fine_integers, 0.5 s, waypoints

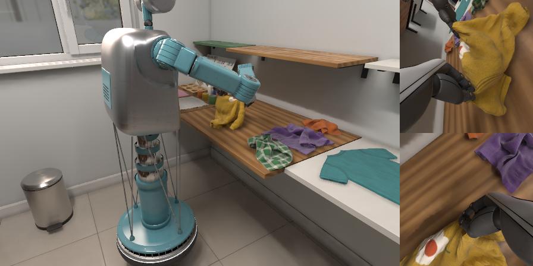R 554 -60 905, 11 77 -63, 35 -62 -70, 0, tips 25 52 118, 23 59 124, 5 36 97. L 553 173 897, 25 9 -96, -34 94 0, 0, tips 15 -40 125, 22 -52 126, 7 -51 126. Base. Camera -313 -1118 1328, 44 80 -41, 87 -49 -2
55407,-5974,90506,-22420,-3518,-3202,0,2450,5245,11776,2318,5869,12430,517,3632,9680,55270,17284,89682,-5040,28315,632,0,1508,-3972,12531,2208,-5228,12597,651,-5149,12596,0,0,0

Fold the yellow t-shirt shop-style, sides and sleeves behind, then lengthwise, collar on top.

62034,-5680,87712,-22308,-3152,-3694,0,2127,6605,10991,2033,4083,11619,537,3363,9358,61961,17465,85929,-4681,28079,632,0,2013,-8095,10269,1814,-2572,11209,475,-3712,11742,-25,-2,-1
